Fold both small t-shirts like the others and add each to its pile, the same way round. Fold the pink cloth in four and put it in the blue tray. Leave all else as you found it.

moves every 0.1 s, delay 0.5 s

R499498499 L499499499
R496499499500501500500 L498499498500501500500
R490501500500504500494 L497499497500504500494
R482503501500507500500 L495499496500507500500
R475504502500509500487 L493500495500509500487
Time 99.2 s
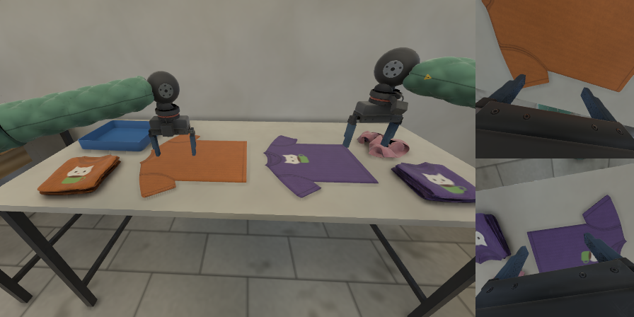C532 R596571377500600500400500496110e680536284 L446585387500600500600500504110e341547318

R468506502500512500500 L491501493500512500500
R462508503500515500494e482491529 L490501492500515500494
R459509503500517500500e480490531 L490501491500517500500
R459509503501517500494e479491531 L490501491500517500494
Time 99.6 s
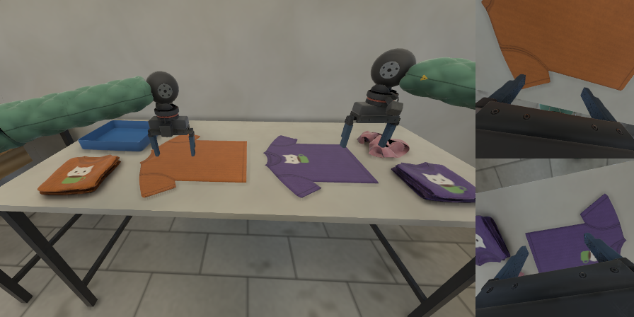C532 R592572378500600500400500502104e679535287 L445585386500600500600500498104e340547318

R461509503501516500500e478493531 L490502492500517500500
R462509503500517500493e477494531 L490502492500517499493
R463509503500517500500e476493530 L490503492500516499500
R464509503500516500494 L490503493500516500494
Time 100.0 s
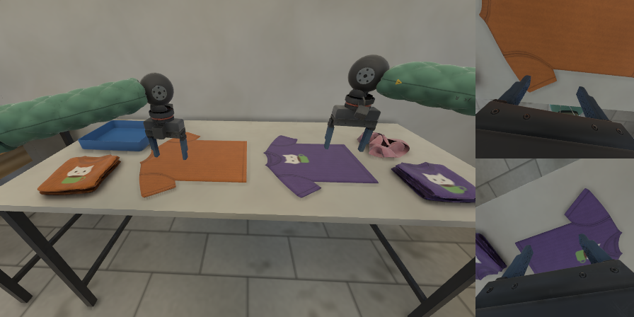C532 R577576379500600500403500523091e673532297 L441586383499600500597500477091e337549314

R466508503500516501500 L491503493500517500500
R467509503500517501494 L492504493500517500494
R468509502501517500500 L493505493500516500500
R469509502501517500493e475495524 L493504493500516500493
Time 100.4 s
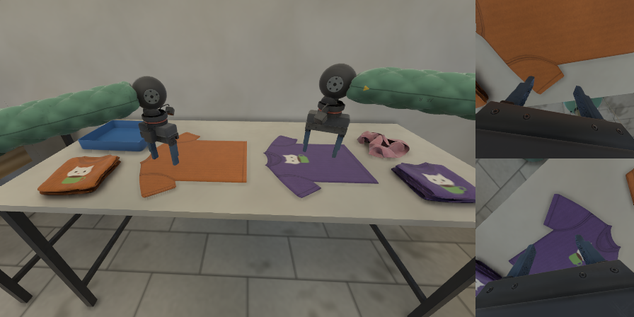C532 R560581381501600500412501548078e664528309 L437588380500600500588500452078e333550310

R469509502500517500500e475495523 L493504493501517500500e495502496
R470508502500517500494e475497523 L493504493501517500494
R472509502500517500500e476500522 L493504493500517500500
R473509503500516501494e476501521 L494505494500517500494
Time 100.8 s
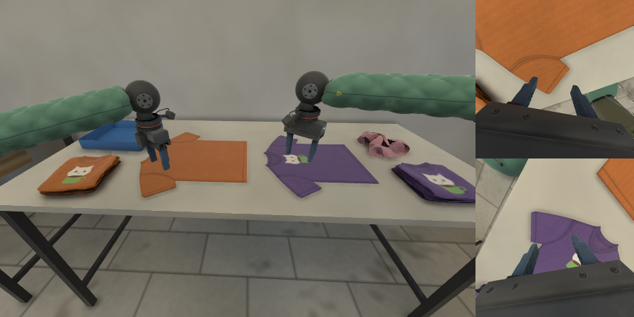C532 R547585383500600500425500566066e657527317 L434590378500600500575500434066e331552307

R474509502501516501500 L494505494500517500500
R475508502501517500493 L494505494500516500493
R476508502500517500500 L494505494500516501500
R476509502500517500496 L495505495500517501496
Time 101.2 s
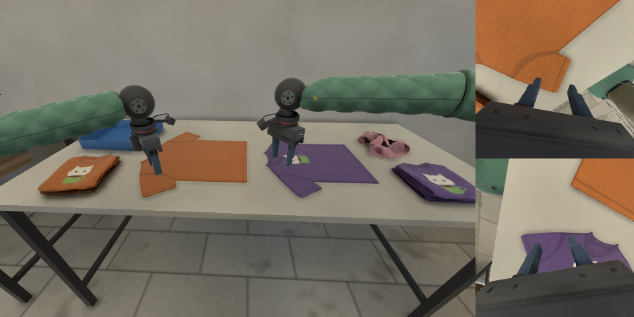C532 R534590384501600500445501583053e647524326 L431593375500600500556500417053e329553303

R476510502500516500500e475501517 L495506495500517500500
R474511501500515500500e474500517 L495507494500516500500
R473512502501513500500 L494509493500513500500
R475512502501510501500 L494511494500510500500
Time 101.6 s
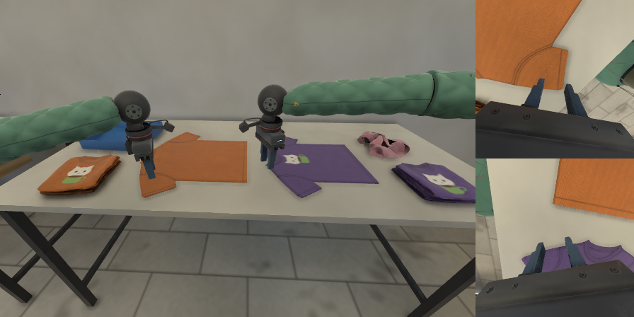C532 R521595385500600500471500596040e636523335 L428596373500600500530500405040e326555299

R479511501500508501500 L496512495500508500500
R485508501500506500500 L498509497500506500500
R492504500500504500500 L499504498
R497501499 L500501498
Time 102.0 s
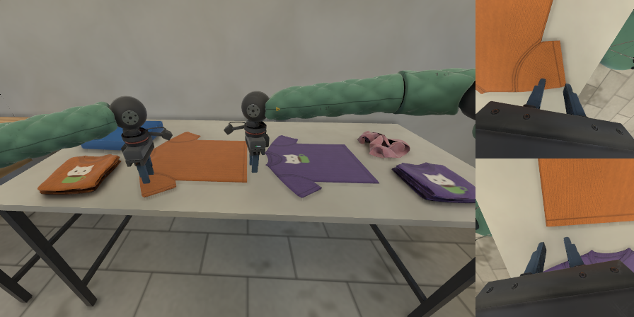C532 R510600387501600500493500600036e625522341 L425600370500600500506500400036e324557296

hold
hold
hold
hold
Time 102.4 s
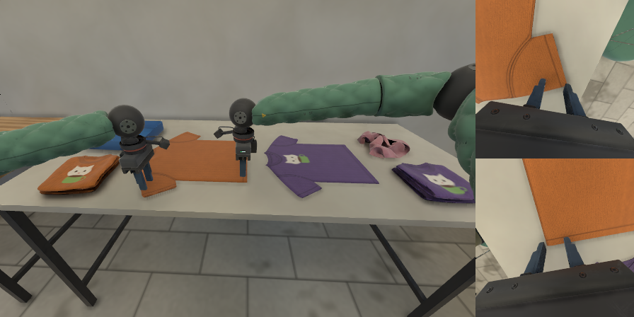C532 R503604387501600500503500600036e620523345 L423604369500600500497500400036e323559294

R501498499 L501498499
R502497499 L501497498
hold
L501497499
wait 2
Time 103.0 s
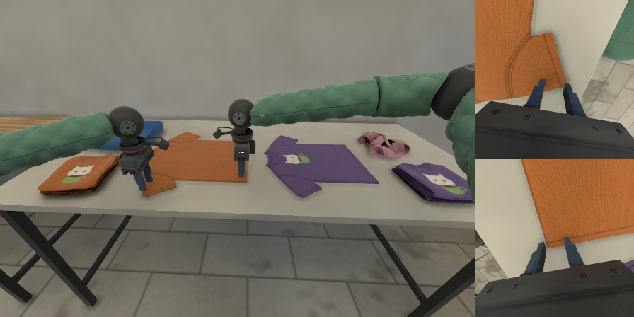C532 R502604387500600500503500600036e619524345 L423605369500600500497500400036e323559294

R501501499 L501501499
R501504499 L501504499
R501507499 L501506499
R501509500 L500508499
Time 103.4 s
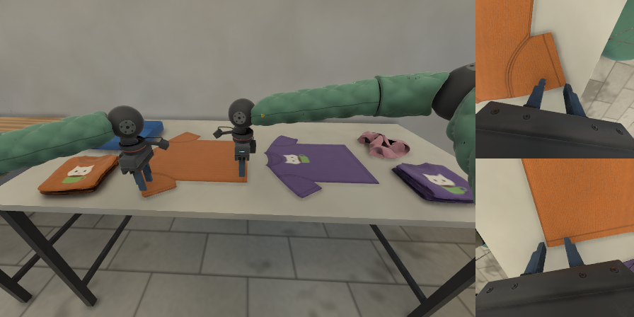C532 R502604387500600500503500600036e619524345 L423604369500600500497500400036e323559294

R501510501 L500510500
R501509500 L500509500
R501507500 L500507500e502502503
R501505500 L500504499
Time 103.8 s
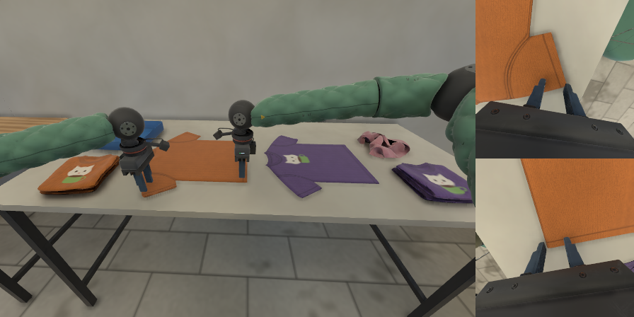C532 R502606387500600500503500600036e619525346 L423606369500600500497500400036e323560294

L501501499
hold
hold
hold
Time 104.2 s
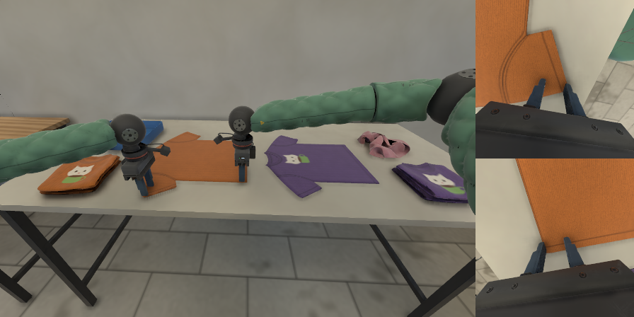C532 R503611388500600500503500600036e619527346 L423611369500600500497500400036e322561293

hold
R501500499 L501500499
R501500499500500500494 L501500499500501500494
R501500500 L501500500
R501500501500500500490 L501500502500500500490
R501500502 L501500502
R501500502500500500494e495503503 L501500502500500501494
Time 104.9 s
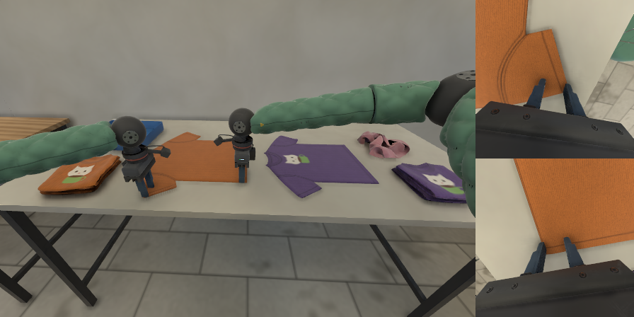C532 R502611388500600500503500600036e619528347 L423611369500600500497500400036e322561293

R501500502e497501502 L501500502
R501500502500500501495 L501500502500500500495
R501500503 L501500503
R501500503500500500495 L501500503500500500495
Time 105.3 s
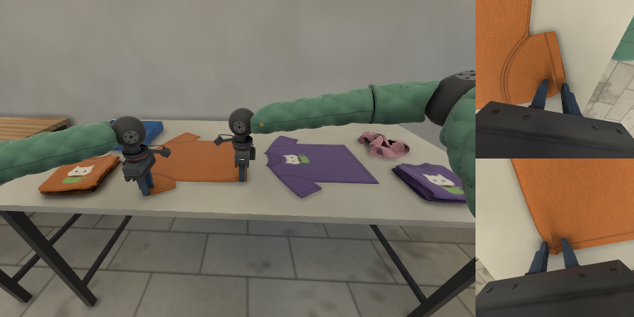C532 R502611389500600500503500600026e619528347 L423611370501600500497500400026e322561294

R501500503 L501500503
R501500502500500500497 L500500502500500500497
R501500502 L501500502
R501500502 L501500502
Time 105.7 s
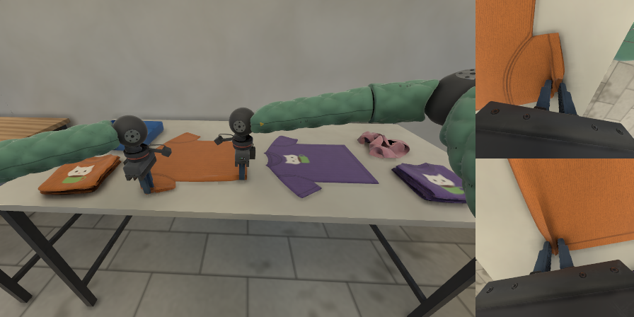C532 R503611390500600500503500600015e618527347 L423611372500600500497500400015e323561295

hold
hold
L501500500501500500495
hold
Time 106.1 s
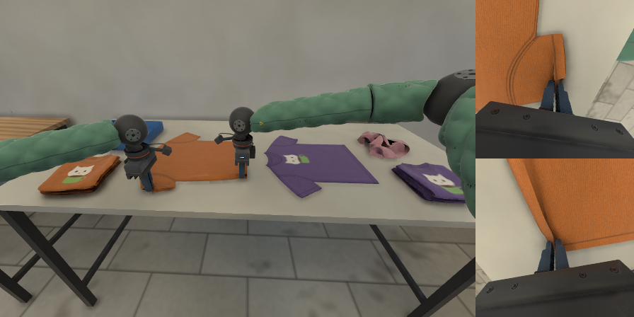C532 R503611391500600500503500600005e618527347 L423611373500600500497500400006e323562296

hold
hold
hold
hold
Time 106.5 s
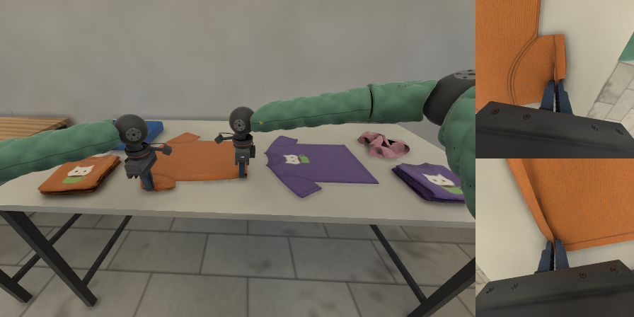C532 R503611392500600500503500600005e618527347 L423611373501600500497500400003e324562296

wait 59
R501499500499500500500 L501497499498500501500
R501497500498500500500 L501492500497500501500
R501495500496500500500 L502486502496500500500
R501492500495500501500 L501482504495500500500
R501491501494500501500 L501479508494500500500
R501490503493500500500 L502477512493500500500
R500490504493500500500e492505505 L502478516493500501500e516491522
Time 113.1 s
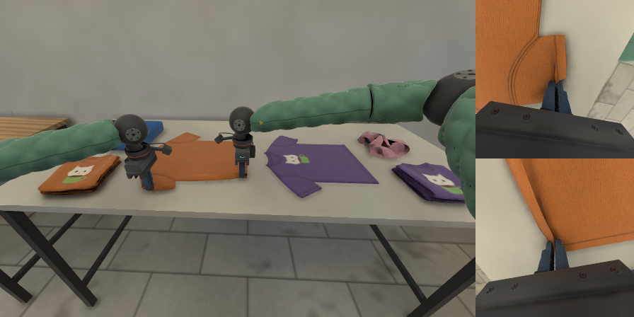C532 R503611392500600499503501600005e618528347 L423611373500600499497499400003e324561297

R500491504493500500500e490505506 L501481519493500501500
R501492505494500500500e490506506 L502483520494500501500
R501492505494500500500e490507506 L501485521494500500500
R501493505494500501500e490507506 L502487522494500500500
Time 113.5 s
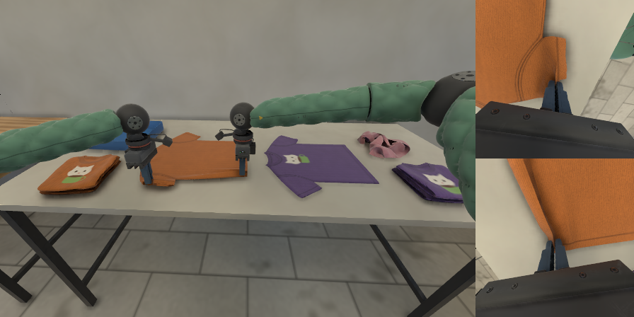C532 R503609392500600492503508600005e617528347 L423604376500600492497492400003e326559299

R501493506494500501500 L502489523494500501500e521489523
R502495506495500500500 L502491523495500501500e521483522
R502495506495500500500 L502491525495500500500e522480521
R500494506495500500500 L502493525495500500500e524480522
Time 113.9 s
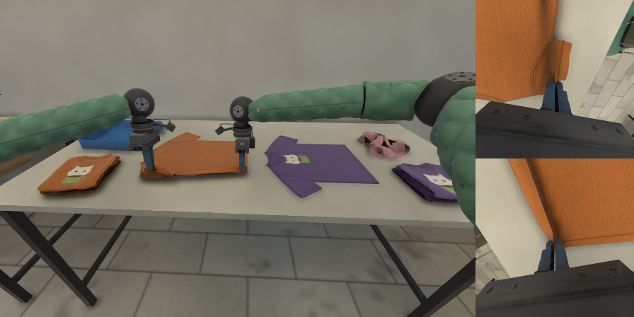C532 R503605395500598480503520598005e614529349 L423595385500598480497480402003e334554309

R501498505494500500500 L501497525495500501500e526484523
R501496506494500500500 L502497525495500501500e527483522
R501498506494500500500 L502499524495500500500e529485523
R501498506495500501500 L502501525495500500500e531487523
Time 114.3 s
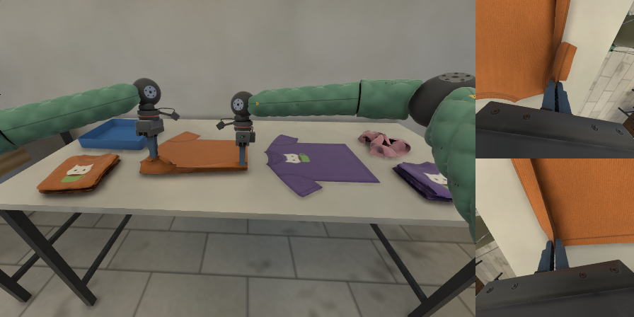C532 R503603398499596472503528596005e612530350 L424592395499596471497471404003e342547317

R501499506495500500500 L501503524495500501500e532495524
R501500506494500500500 L502504524494500501500e535500526
R501501505494500500500 L502507523494500500500e537498526
R501502505494500501500 L502510521494500500500e538496524
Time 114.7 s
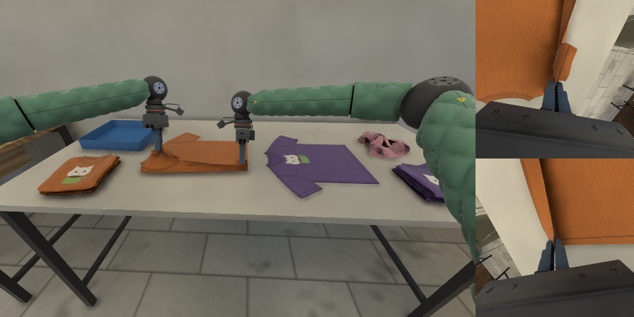C532 R503602401499593463503537593005e608532352 L424591407499593463497463407003e351538325

R501503504493500500500 L502512519494500501500e540502525
R501504504493500500500 L501514517493500501500e539512525
R501505503493500500500 L501517514493501501500e536521523
R501505502493500500500 L501517510494501500500e532523521
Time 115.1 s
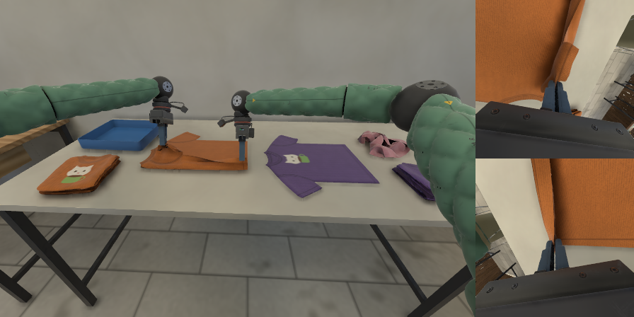C532 R503602403499590456503544590005e605534353 L424592417499590456497456410003e360535331

R501505501494500500500 L501516505494500500500e528523517
R501503499496500500500 L500511502496500501500
R501501499497500500500 L501507499497500501500
R501500499 L501502499
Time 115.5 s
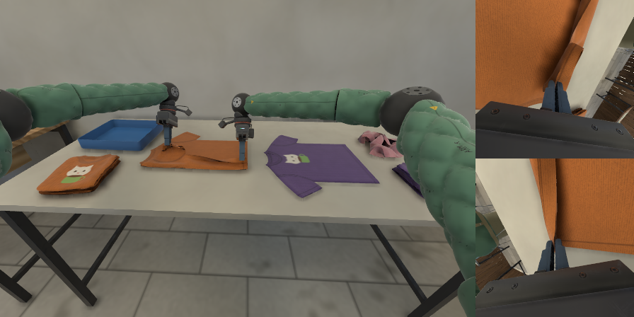C532 R503604406498584446503554584005e600539355 L424599427499584446498446416003e376536341

hold
hold
hold
hold
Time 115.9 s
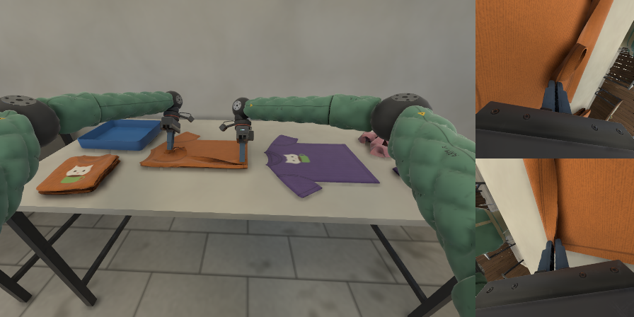C533 R503606406499579439503561579005e598542356 L425606429498579439498439421003e381540344

hold
R500497497500500501511 L501497496500500500512
R500495495500500501523 L501495495500500500525
R501494494 L500494494e508502504
R501495495 L501495495e511499505
R501497499 L501496499e515499506
R501498503 L501498503e519504509
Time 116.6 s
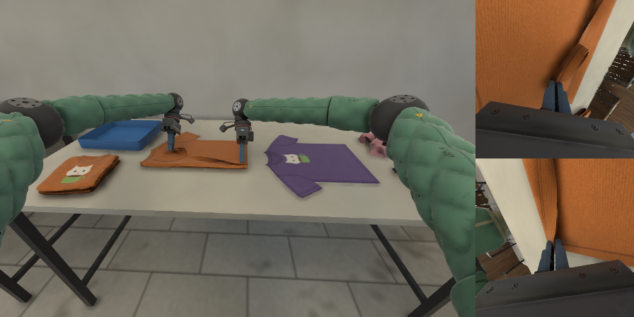C532 R503607406499579438503562579005e598542357 L424607429498579439498439421003e381541345

R501498507 L501498507e522508511
R501497510 L501496510
R501494513 L501493512
R501493515501500500500 L501493514e533510514
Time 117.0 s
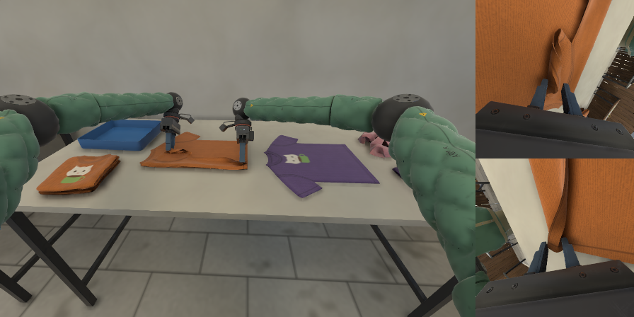C532 R503605405498579438502562579028e599541356 L424605428498579439498439421028e381538344

R501491514503500500500 L501492514502500500500e531507512
R501490513505500500503 L502490514505500500503e525506509
R501488518508500499500 L501488517509500500500e522505509
R501488524511500499507 L502486523512500500506e525505511
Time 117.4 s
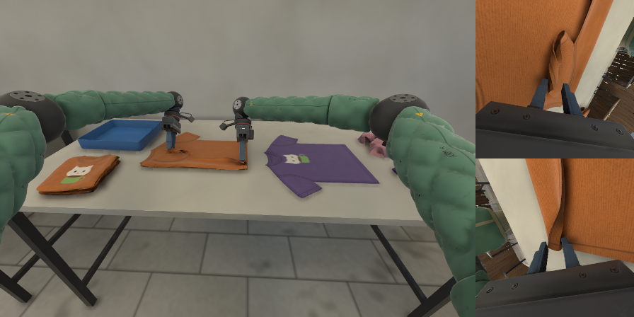C532 R503605409498579438502562579028e596542357 L425605432498579438498438421028e386538346

R502488531515500500500 L501487531514500500500e530507511
R503490536517500500500 L501490536516500499500e532510513
R502494538517500499500 L502494539517500500500e535512512
R501498540518500499500 L502498540518500500500
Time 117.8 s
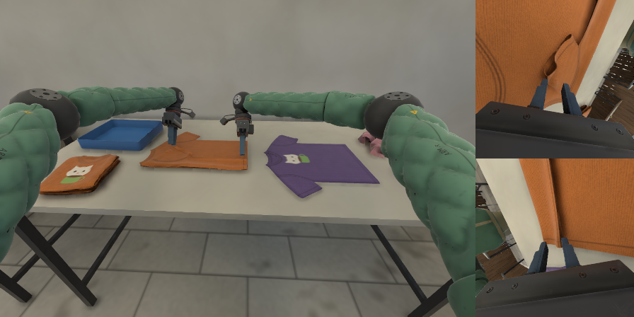C533 R503601415498582442502558582028e593539357 L425602438499582442498442418031e392535348

R501504539518500500500 L502505539518501500500
R502509538518500500500 L501510537518500500503
R502512534516500499500 L502513532516500500500
R501513528513500499500 L502513527513500500500
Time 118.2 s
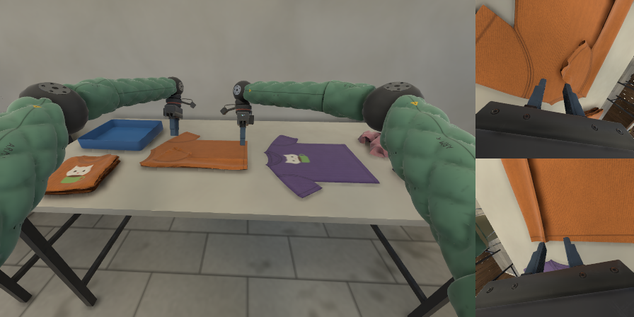C532 R504597428499591459503541591035e591534357 L425597451499591459497459409034e397534349

R501512520510500500500 L501512519510500500500
R502509514507500500500 L500509512508500500500
R501503507504500500500 L500504505
hold
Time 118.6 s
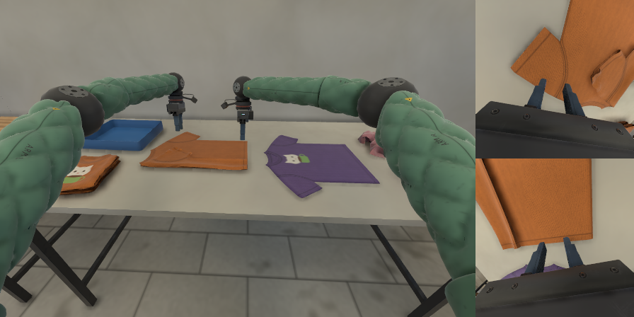C533 R504600448499599487503513599035e587533358 L426600471500599486497486401034e405538352

hold
hold
R500501499 L501500497
R500503499 L501503497
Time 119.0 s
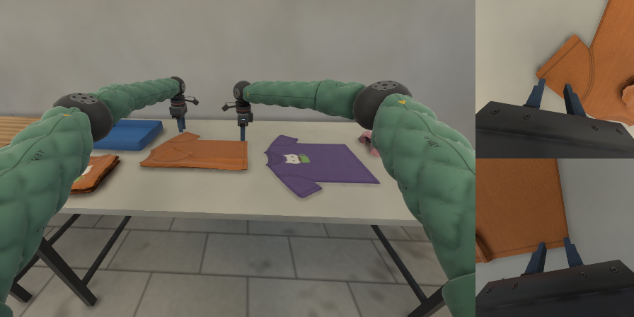C533 R505605456500600499503501600035e585535358 L426605480500600499497499400037e406541353

R501505499 L501506498
R501507499e488510504 L501507499e529519507
R501508499 L502507498
R500507500 L502504498
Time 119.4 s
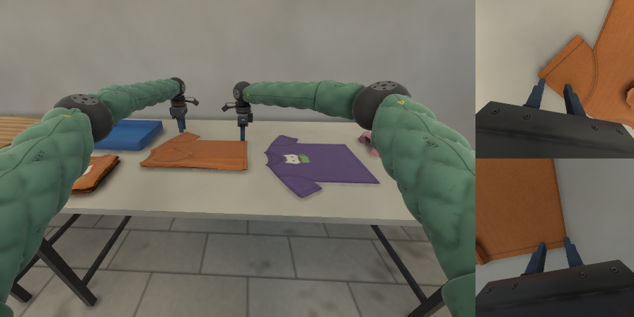C533 R504605456500600500503500600035e585535358 L426605480500600500497500400037e406541353

R501506500 L500505498
R500504499 L500504498
hold
L500499496500500500497
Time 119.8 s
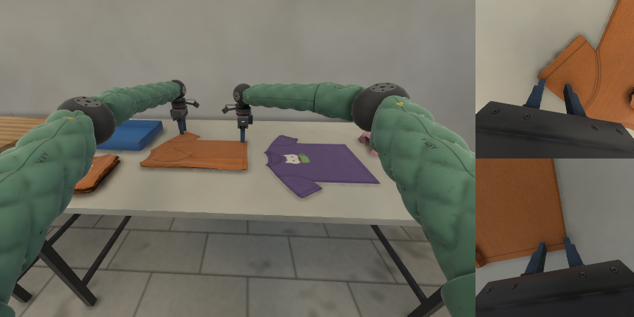C533 R504608456500600500503500600035e585535358 L426609480500600500497500400037e408542354

hold
hold
hold
hold
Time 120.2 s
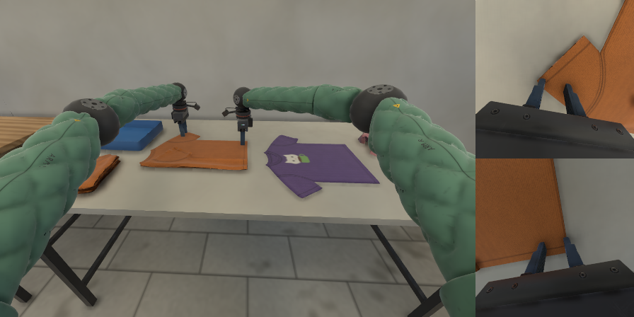C533 R504611457500600500503500600035e585537359 L427611481500600500497500400037e409544354

R501500499
R501500499501500500496 L500500496500500500496
R501500498
R501500496500500500490 L500500495500500500495
R500500496 L500500494
R500500496500500500495 L500500493500500501495
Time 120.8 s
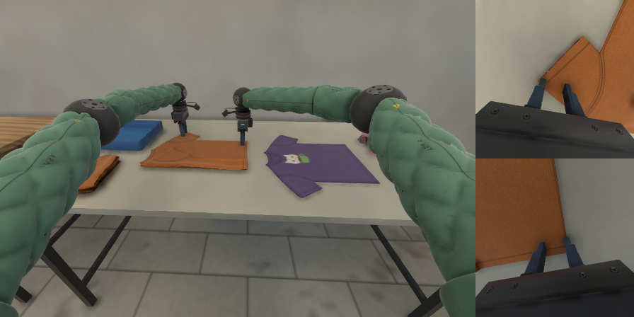C532 R504611457500600500503500600035e585537359 L427611481500600500497500400034e409544354

R501500496 L500500494
R501500496500500500495 L500500495500500500494
R501500496 L500500495
R500500496500500500495 L500500494500500500495
